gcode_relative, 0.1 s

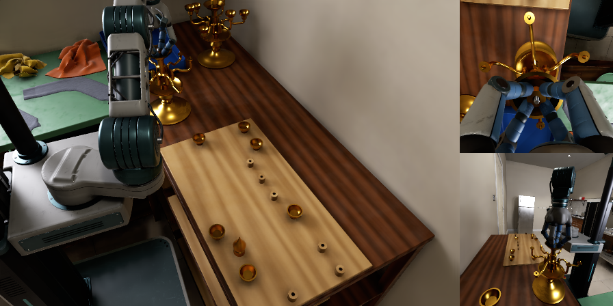R 362 403 256, -1 0 -100, -81 59 1, 20, tips 0 -20 156, 20 0 156, 0 19 156, -19 0 156. Base. Camera 223 -656 853, 24 65 -72, 94 -35 -1

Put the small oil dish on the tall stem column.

G91 G1 X0.0 Y0.0 Z0.0 A0.0 B0.0 C0.0 S5.2
M100 (thumb) 0.0 -5.0 2.0
M100 (index) 9.0 1.0 5.0
M100 (middle) 0.0 9.0 5.0
M100 (ring) -9.0 1.0 5.0
